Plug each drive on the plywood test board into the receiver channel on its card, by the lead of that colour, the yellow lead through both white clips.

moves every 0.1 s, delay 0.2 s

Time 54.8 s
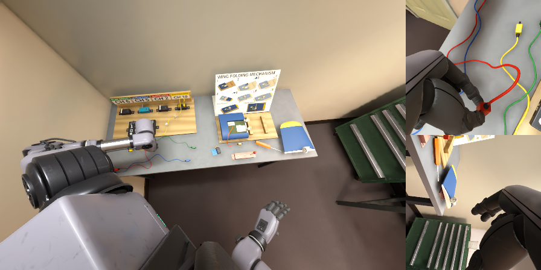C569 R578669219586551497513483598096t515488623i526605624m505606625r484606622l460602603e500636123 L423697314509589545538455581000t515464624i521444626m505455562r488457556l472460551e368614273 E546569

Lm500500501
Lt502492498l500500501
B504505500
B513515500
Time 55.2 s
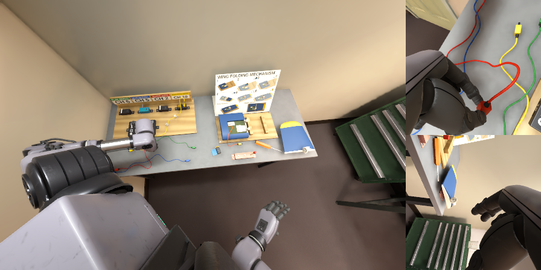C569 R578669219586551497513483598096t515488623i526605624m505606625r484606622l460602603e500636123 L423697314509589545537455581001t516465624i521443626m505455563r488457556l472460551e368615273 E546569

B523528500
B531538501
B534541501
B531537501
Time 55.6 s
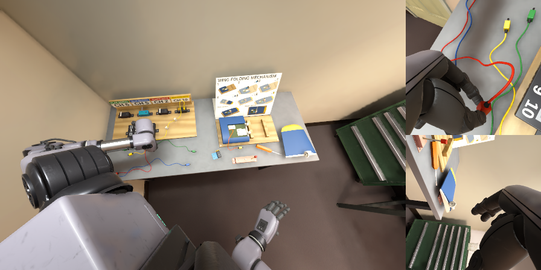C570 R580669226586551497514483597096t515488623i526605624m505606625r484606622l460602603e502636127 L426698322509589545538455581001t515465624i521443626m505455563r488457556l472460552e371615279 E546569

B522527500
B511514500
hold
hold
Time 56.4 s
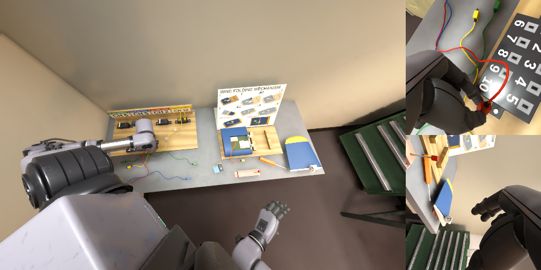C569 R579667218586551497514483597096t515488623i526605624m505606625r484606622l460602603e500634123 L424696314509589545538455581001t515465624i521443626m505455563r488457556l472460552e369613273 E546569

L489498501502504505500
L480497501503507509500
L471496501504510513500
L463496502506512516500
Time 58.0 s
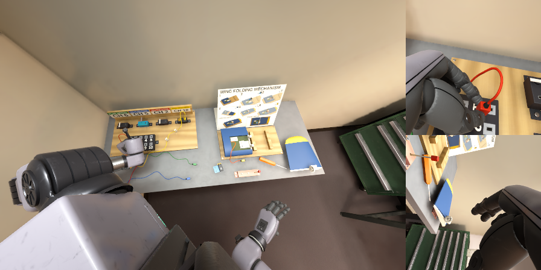C569 R579667219586551497514483597096t515488623i526605624m505606625r484606622l460602603e500634123 L387696317486576563586478546000t515464624i521443626m505455562r488457556l472460551e368615251 E546569

L500496500
L502493499500499500500
L508492496499497498500
L516492490497494496500
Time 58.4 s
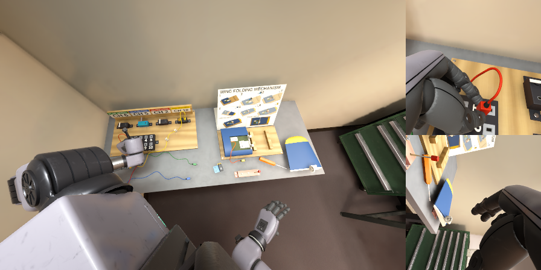C569 R578667219586551497514483597096t515488623i526605624m505606625r484606622l460602603e500634123 L387694317486576563586478546000t515465624i521443626m505455563r488457556l472460551e367614252 E546569

L526495483495491493500
L534499478493488489500
L539503474492486485500t502490497i499510496
L539505473491485482500t502488496i499512495
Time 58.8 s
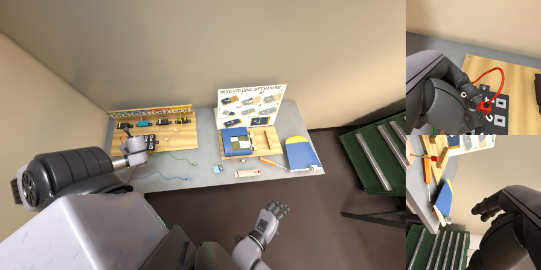C569 R583665219586551497514483597096t515488623i526605624m505606625r484606622l460602603e504632123 L403691309487583555575472560000t515465624i521443626m505455563r488457556l472460552e373616249 E546569

L539508474489485481500t503486496i499513495l500500499
L539510477488485480500t503485495i499514494m500500499
L539511480488484480500t504483494i499516493
L538512481487484480500i499517493
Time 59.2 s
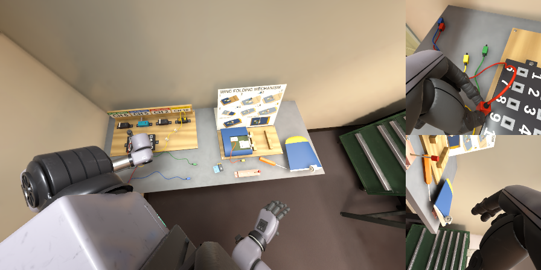C569 R579667218586551497514483597096t515488623i526605624m505606625r484606622l460602603e500634123 L414695299498591542555466576000t515464624i521443626m505455563r488457556l472460551e372620250 E546569

L537512483486484479500t504483494
L536511484486485479500
L535510484486484479500
L535510484486484479500
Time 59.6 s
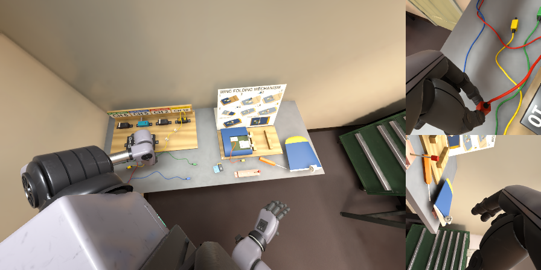C569 R578667219586551497514483597096t515488623i526605624m505606625r484606622l460602603e500634123 L429700292517595527527469591000t514464624i521444626m505455562r488457556l472460551e369617260 E546569

L533509485486484479500
L532508485487484479500
L530507485487484479500
L529507485487483479500
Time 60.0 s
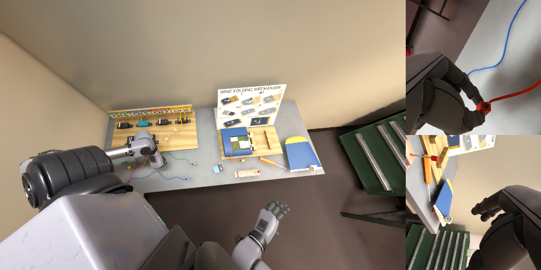C569 R579667219586551497514483597096t515488623i526605624m505606625r484606622l460602603e500634123 L446704284541590515495486599000t514464624i521444626m505455562r488457556l472460551e369616264 E546569

L526506487489484481500
L523506488491486483500
L517504491493489488500
L511502495495493492500t504486495i499515494
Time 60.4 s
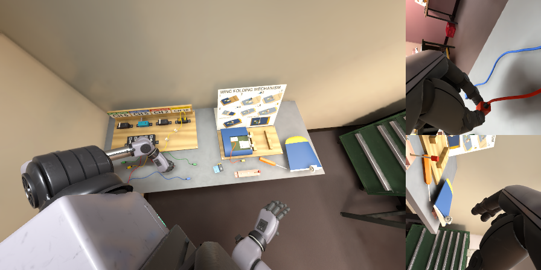C569 R579667218586551497514483597096t515488623i526605624m505606625r484606622l460602603e500634123 L457706278560579513473505596000t514464624i521444626m505455562r488457556l472460551e370618261 E546569

L505501498498497496500t504487496i499513495
Lt503493498i499508497
hold
Lt503492498m500500501
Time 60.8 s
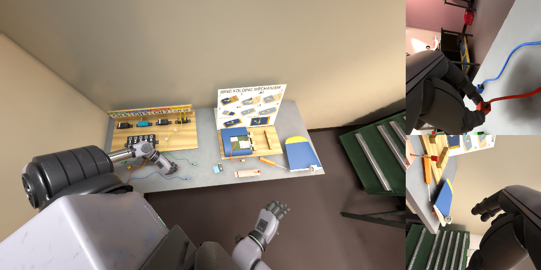C569 R579667218586551497514483597096t515488623i526605624m505606625r484606622l460602603e500634123 L459706277564576513469509595000t515464624i521443626m505455562r488457556l472460551e371620259 E546569

Ll500500501
hold
L500500499
hold
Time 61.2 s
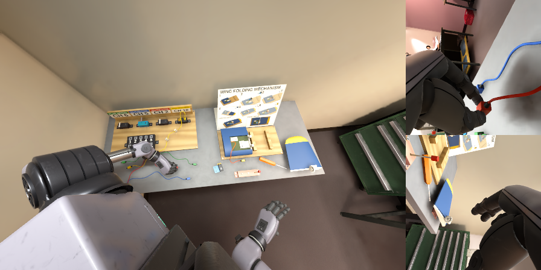C569 R579667219586551497514483597096t515488623i526605624m505606625r484606622l460602603e500634123 L459706277563576513469509595001t515465625i521443626m505455563r488457556l472460551e371620259 E546569

L500500499
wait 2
L500503500
L500507500
L500512500
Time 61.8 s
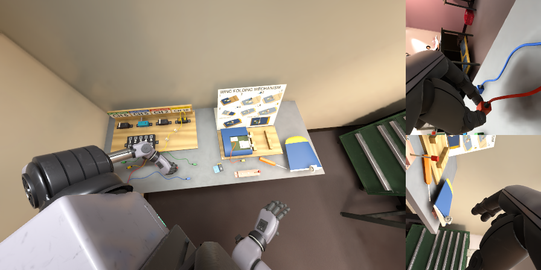C569 R579667219586551497514483597096t515488623i526605624m505606625r484606622l460602603e500634123 L459706277563576513469509595001t515465625i521443626m505455563r488457556l472460552e372620259 E546569

L500514500
L500513500
L500511500
L499507500
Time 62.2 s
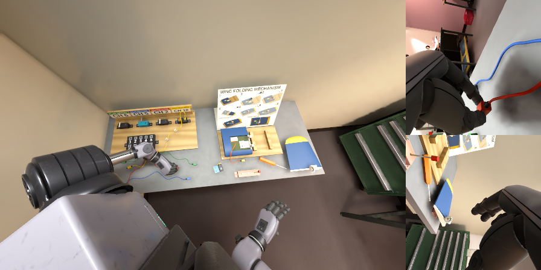C569 R579667218586551497514483597096t515488623i526605624m505606625r484606622l460602603e500634123 L459711277564576513469510595001t515465625i521443626m505455563r488457556l472460552e375624256 E546569

L500504500
hold
hold
Lt502489497i499509497
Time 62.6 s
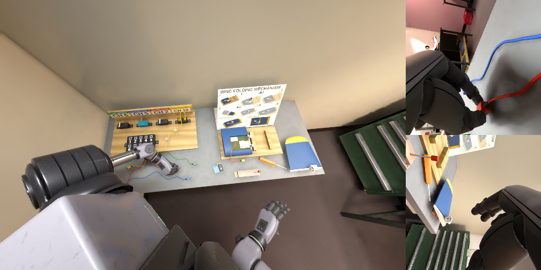C569 R579667219586551497514483597096t515488623i526605624m505606625r484606622l460602603e500634123 L459714277564576513469509595001t515465625i521443626m505455563r488457556l472460552e376626255 E546569

Lt502491497i499507497
Lt502493498i500506498
Lt501498499i500502499
Lt500501500i500501500
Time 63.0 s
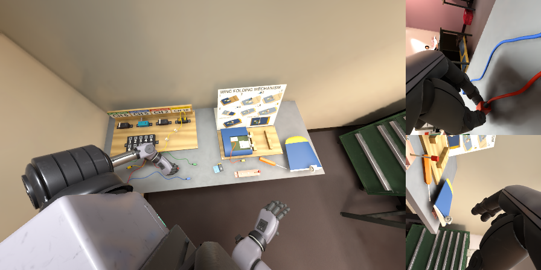C569 R579667219586551497514483597096t515488623i526605624m505606625r484606622l460602603e500634123 L459714277564576513469509595000t515464624i521443626m505455563r488457556l472460552e376625255 E546569

Li500499500
Lt500501500
Li500499500
Lt500503500i500497500
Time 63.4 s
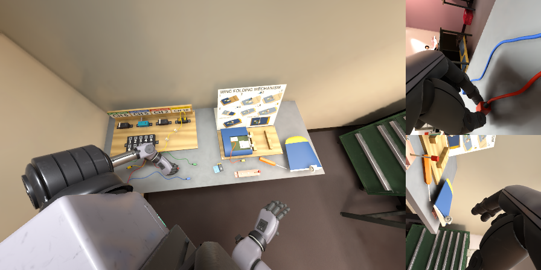C569 R579667219586551497514483597096t515488623i526605624m505606625r484606622l460602603e500634123 L459714277563576513469509595003t515466625i521442626m505455563r488457556l472460552e376626255 E546569

Lt501507500i501493500m500501503r500501503l500501502
Lt501507500i501492500m500501507r500502506l500502505
Lt500505500m500502507r500503507l501502506
Lm500500506r500502506
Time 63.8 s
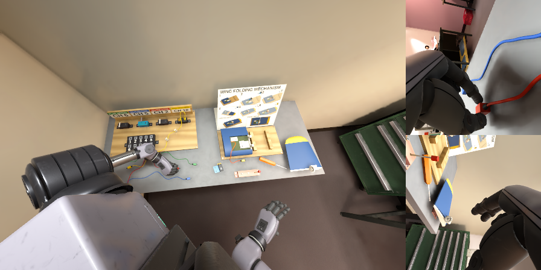C569 R579667219586551497514483597096t515488623i526605624m505606625r484606622l460602603e500634123 L459714277563576513469509595009t515471625i522437626m505456565r488457557l472460553e376626255 E546569

Lm500500504r500501504l500501503
Lm500500503
Lm500500502r500500502
Ll500500501
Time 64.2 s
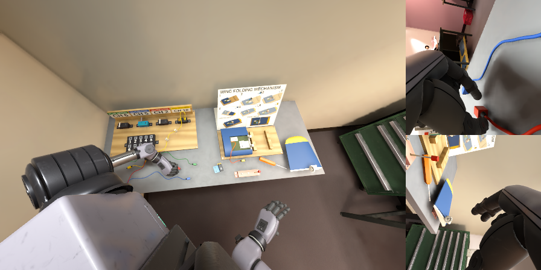C569 R579667219586551497514483597096t515488623i526605624m505606625r484606622l460602603e500634123 L459714277563576513469509595014t515474625i522433626m505457573r489460565l473463559e376626255 E546569

hold
L500499500
L500497500
L499494500
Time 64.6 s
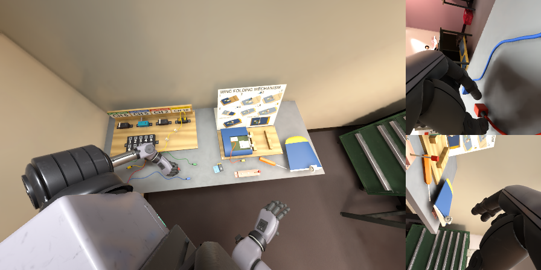C569 R579667219586551497514483597096t515488623i526605624m505606625r484606622l460602603e500634123 L459714277563576513469509595014t515474625i522433626m505457574r489460566l473463559e376626255 E546569

L497489499
L494484499
L491481498
L490481498
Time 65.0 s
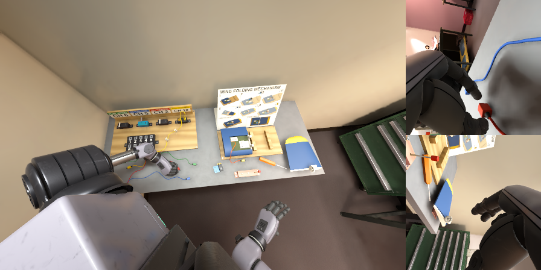C569 R579667219586551497514483597096t515488623i526605624m505606625r484606622l460602603e500634123 L459710277563576513469509595014t515474625i522433626m505457574r489460566l473463559e373621257 E546569

L492486498
L495491499
L498496499
L499498500
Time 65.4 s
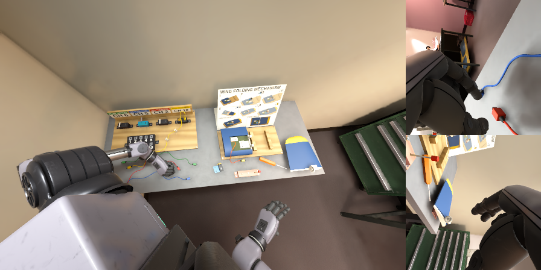C569 R579667219586551497514483597096t515488623i526605624m505606625r484606622l460602603e500634123 L455704276563576513469509595014t515474625i522433626m505457574r489460566l473463559e367613263 E546569

hold
hold
L500501501497498502500
L499501503495495505500
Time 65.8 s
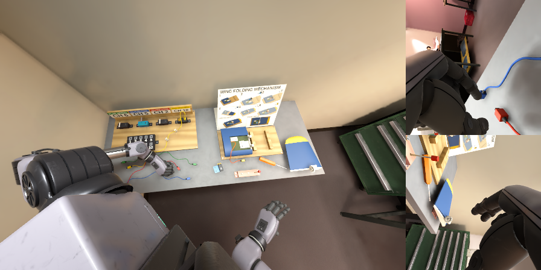C569 R579667219586551497514483597096t515488623i526605624m505606625r484606622l460602603e500634123 L455703276563576513469509595014t515474625i522433626m505457574r489460566l473463559e367612264 E546569

L499501506491491509500
L498502509488487513500
L498502511485484517500
L497502511484482518500
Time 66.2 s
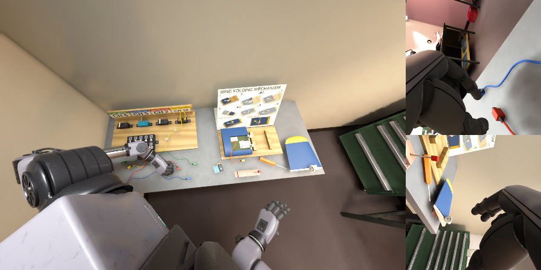C569 R579667218586551497514483597096t515488623i526605624m505606625r484606622l460602603e500634123 L454703277555583511460515590014t515474625i522433626m505457574r489460566l473463559e367613265 E546569

L495501510485481518500
L494500510485480519500
L493499510486479519500
L493499510486478518500
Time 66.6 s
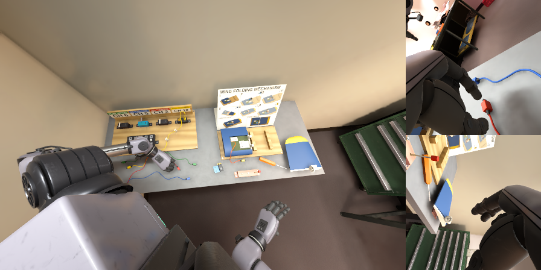C569 R579667218586551497514483597096t515488623i526605624m505606625r484606622l460602603e500634123 L451705282527596501431519570014t515474625i522433626m505457574r489460566l473463559e368613268 E546569

L492499509487478518500
L491498509487478518500
L491498509488478518500
L489498509488478518500
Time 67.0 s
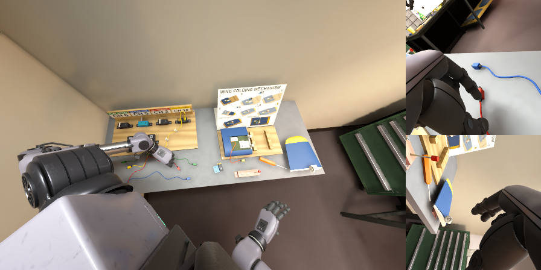C569 R579667218586551497514483597096t515488623i526605624m505606625r484606622l460602603e500634123 L447704285503599487410508542014t515474625i522433626m505457574r489460566l473463559e368612271 E546569

L489498509488477518500
L489498508489477518500
L489498508490477518500
L488498508490477518500
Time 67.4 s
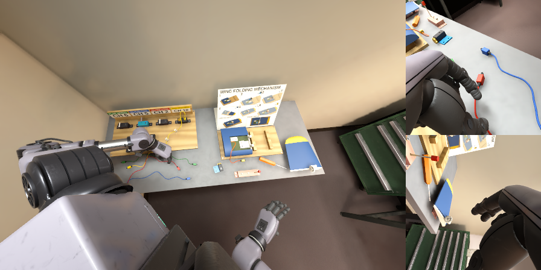C569 R579667219586551497514483597096t515488623i526605624m505606625r484606622l460602603e500634123 L442703288485594468401488511014t515474625i522433626m505457574r489460566l473463559e367610274 E546569

L488497508490477518500
L487497507490476519500
L488497507491476519500
L487497507491476519500
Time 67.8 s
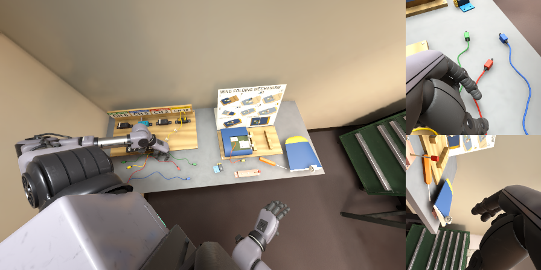C569 R579667219586551497514483597096t515488623i526605624m505606625r484606622l460602603e500634123 L436702291476582449409463483014t515474625i522433626m505457574r489460566l473463559e367608278 E546569

L487497507492477518500
L487498507492477519500
L487498506492477519500
L487497506493477519500
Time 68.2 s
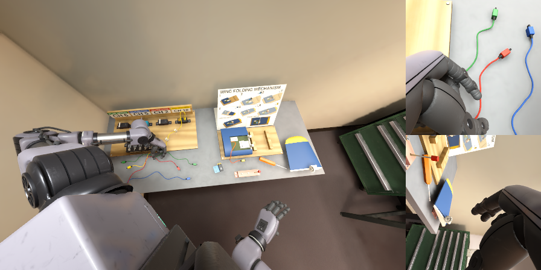C569 R579667219586551497514483597096t515488623i526605624m505606625r484606622l460602603e500634123 L431700293475570433428440464014t515474625i522433626m505457574r489460566l473463559e367605283 E546569

L486497506493477519500
L486497506493477520500
L486497506493477520500
L487497505493477519500
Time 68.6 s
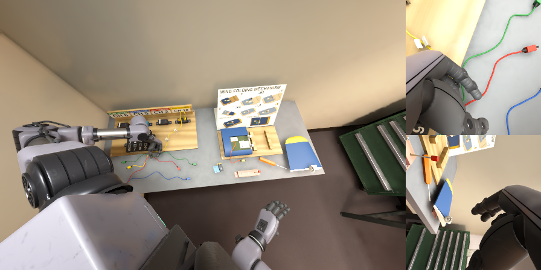C569 R579667219586551497514483597096t515488623i526605624m505606625r484606622l460602603e500634123 L426699295483556419462421452014t515474625i522433626m505457574r489460566l473463559e368603287 E546569

L486497506493477520500
L486497505493478520500
L486497504494477520500
L485497504494477520500
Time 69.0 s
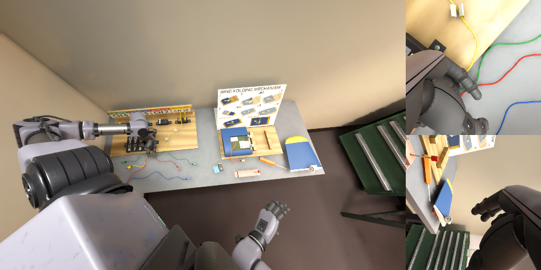C569 R579667218586551497514483597096t515488623i526605624m505606625r484606622l460602603e500634123 L420697297499544410507410456014t515474625i522433626m505457574r489460566l473463559e369601291 E546569

L485497504494477520500
L485498504493477520500
L485498504494477520500
L484498503494477519500
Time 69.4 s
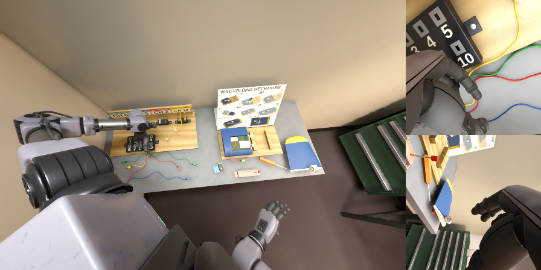C569 R579667219586551497514483597096t515488623i526605624m505606625r484606622l460602603e500634123 L415695298518538409545415473014t515474625i522433626m505457574r489460566l473463559e370600294 E546569

L484498503494478519500
L483498503493477520500
L485497503494477520500
L484497503494477520500
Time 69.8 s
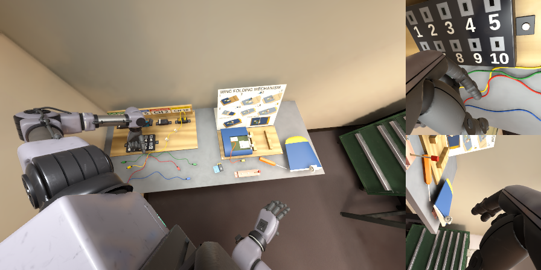C569 R579667219586551497514483597096t515488623i526605624m505606625r484606622l460602603e500634123 L409695300536538415571430499014t515474625i522433626m505457574r489460566l473463559e371599296 E546569

L484497503493478519500
L484497503493477519500
L485498503493477519500
L485498503493477520500
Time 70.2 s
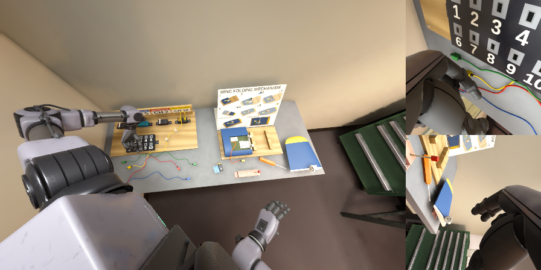C569 R579667218586551497514483597096t515488623i526605624m505606625r484606622l460602603e500634123 L403694301552543426583453531014t515474625i522433626m505457574r489460566l473463559e371597298 E546569

L486500503493477519500
L485500503493478519500
L485501503493478519500
L486503503493477519500
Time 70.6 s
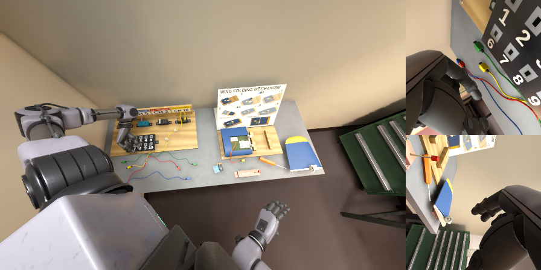C569 R579667219586551497514483597096t515488623i526605624m505606625r484606622l460602603e500634123 L397694304561553441577481561014t515474625i522433626m505457574r489460566l473463559e372598298 E546569

L487504503493478518500
L488504502494480516500
L491503502496486512500
L494502501497491508500
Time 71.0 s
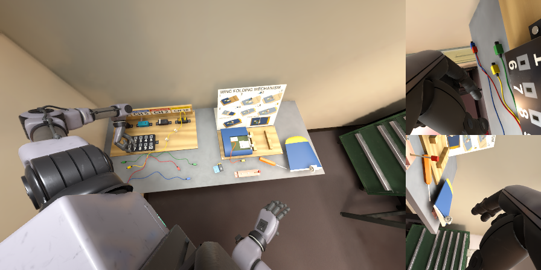C569 R579667218586551497514483597096t515488623i526605624m505606625r484606622l460602603e500634123 L392695305562562453558503581014t515474625i522433626m505457574r489460566l473463559e372601297 E546569

hold
hold
L500500501
L500500501500500500500
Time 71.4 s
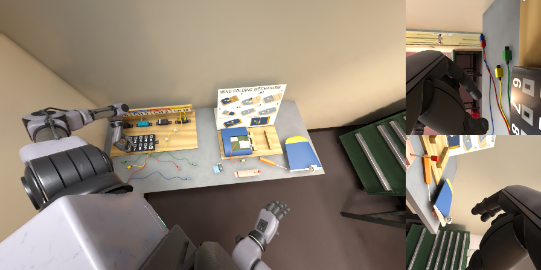C569 R579667218586551497514483597096t515488623i526605624m505606625r484606622l460602603e500634123 L390696306561567458548511587014t515474625i522433626m505457574r489460566l473463559e373602296 E546569

hold
B500499499
B500492493
B501479482
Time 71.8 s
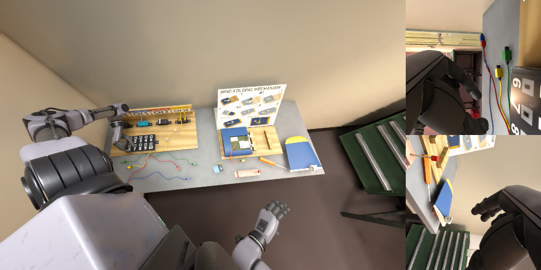C569 R579667218586551497514483597096t515488623i526605624m505606625r484606622l460602603e500634123 L391696306561567458548511587014t515474625i522433626m505457574r489460566l473463559e373602296 E546569

B501464469
B501451459
B501441450
B501436446
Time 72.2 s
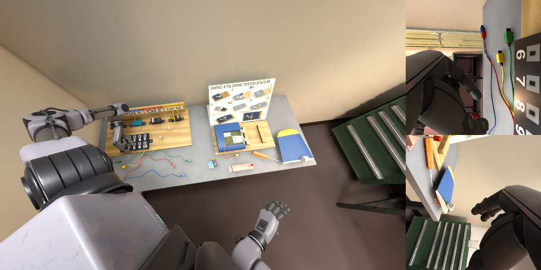C568 R584668214586551495516482597096t515488623i526605624m505606625r484606622l460602603e504635119 L398697305560567457550511586014t515474625i522433626m505457574r489460566l473463559e380603295 E546569

B501437446
B501441449
B501450456
B501462466
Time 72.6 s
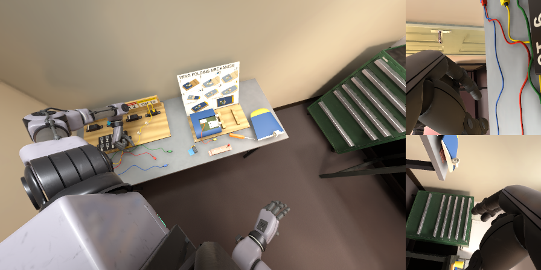C569 R587664207586551492519483597096t515488623i526605624m505606625r484606622l460602603e503631118 L403693304559567455552511584014t515474625i522433626m505457574r489460566l473463559e381599296 E546569

B501476478
L498499501 B501490491
hold
hold
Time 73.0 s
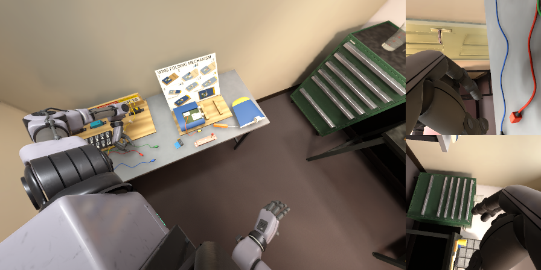C568 R583667222586551497514483597096t515488623i526605624m505606625r484606622l460602603e505634126 L395696310561567457548511587014t515474625i522433626m505457574r489460566l473463559e378602301 E546569

hold
hold
hold
L500501500
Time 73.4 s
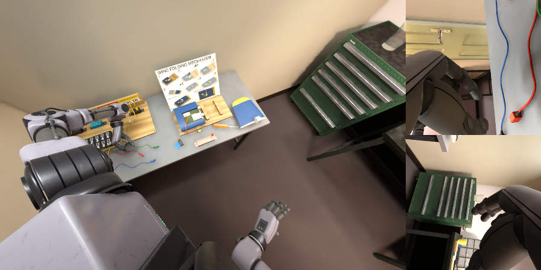C568 R583667223586551497514483597096t515488623i526605624m505606625r484606622l460602603e504634127 L394696310561567458548511587014t515474625i522433626m505457574r489460566l473463559e377602301 E546569

L503504498
L506509496
L511518492
L515526489
L517531487
